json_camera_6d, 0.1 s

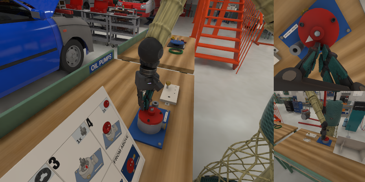R 29 55 625, -8 84 54, -95 9 -28, 9. Base. Camera 477, 8 -83 -55
{"arm": {"position": [0.029, 0.055, 0.625], "rotation": [0.288, 0.537, -0.793, -0.955, 0.094, -0.283], "gripper": 0.009}, "base": [0.000, 0.000, 0.000]}

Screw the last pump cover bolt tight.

{"arm": {"position": [0.036, 0.056, 0.625], "rotation": [-0.220, 0.522, -0.824, -0.973, -0.182, 0.145], "gripper": 0.006}, "base": [0.000, 0.000, 0.000]}
